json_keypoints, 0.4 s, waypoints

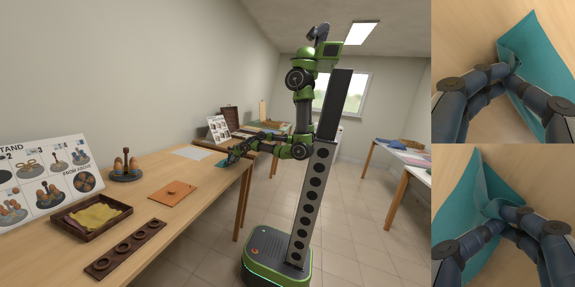R 456 -109 871, 42 0 -91, -69 -65 -32, 0, tips 0 -7 144, 12 4 146, -12 3 147. L 459 105 870, 42 0 -91, 67 -67 32, 0, tips 0 8 145, 12 -2 146, -12 -2 146. Base. Camera -34 1435 1381, 41 -88 -26, -89 -44 11
{"right": {"points": [406.3, -108.2, 979.7, 463.3, -102.0, 873.8, 449.5, -115.0, 867.5], "thumb": [0.0, -6.8, 144.5], "index": [11.5, 3.9, 146.0], "middle": [-11.5, 2.9, 147.1]}, "left": {"points": [408.2, 105.7, 978.2, 466.0, 98.6, 872.7, 452.5, 111.9, 866.3], "thumb": [0.0, 8.2, 145.1], "index": [11.5, -2.4, 145.7], "middle": [-11.5, -2.4, 146.4]}, "base": [0.0, 0.0, 0.000]}

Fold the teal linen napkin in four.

{"right": {"points": [370.3, -108.5, 959.8, 435.3, -102.3, 858.5, 422.1, -116.1, 851.3], "thumb": [0.0, 15.8, 131.5], "index": [11.5, -12.8, 137.6], "middle": [-11.5, -16.5, 136.9]}, "left": {"points": [371.2, 106.3, 957.7, 436.6, 99.5, 856.8, 424.0, 113.3, 849.7], "thumb": [0.0, -16.1, 131.6], "index": [11.5, 14.9, 136.4], "middle": [-11.5, 15.8, 136.7]}, "base": [0.1, 0.1, 0.000]}
